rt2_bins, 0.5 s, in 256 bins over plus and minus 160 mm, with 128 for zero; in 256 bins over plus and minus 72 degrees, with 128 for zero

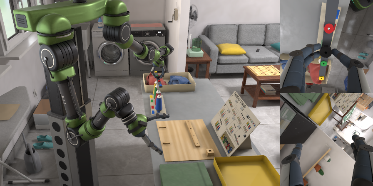R 540 -168 1293, 62 61 -50, -20 73 65, 126, tips 0 -75 146, 12 74 147, -12 74 147. L 54 830 1068, 0 0 -100, -81 -59 0, 27, tips 0 22 145, 12 -21 147, -12 -21 147. Base. Camera 904 -1007 1932, -43 78 -45, 88 48 0

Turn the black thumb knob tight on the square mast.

0 128 128 128 128 128 128 0 128 128 128 128 128 128 128 128 128 128 129 127 128 128 74 239 128 118 125 128 134 126 128 136 126 128 128 128
